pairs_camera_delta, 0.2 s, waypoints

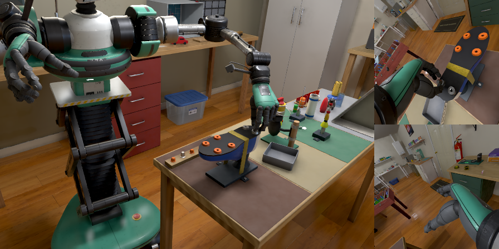R -264 -90 582, 78 63 4, -26 38 -89, 96, tips 15 -12 123, 21 106 124, 4 106 125, -13 107 122, -28 104 102. L 230 3 969, -6 88 47, -17 -48 86, 21, tips 15 -29 124, 24 -65 125, 7 -65 125, -10 -40 65, -21 -38 58. Base. Camera 614, 5 -88 -46

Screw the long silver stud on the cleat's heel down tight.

R: position x=+0 y=+0 z=+0 | L: position x=+0 y=-1 z=-1 rotation rx=+1.1 ry=-19.2 rz=-10.0 grip=-1 thumb thumb_x=+0 thumb_y=+0 thumb_z=+0 index index_x=+0 index_y=+0 index_z=+0 middle middle_x=+0 middle_y=+0 middle_z=+0 ring ring_x=+0 ring_y=+0 ring_z=+0 little little_x=+0 little_y=-1 little_z=+1 | base forward=+0 left=+0 turn_left=+0.0
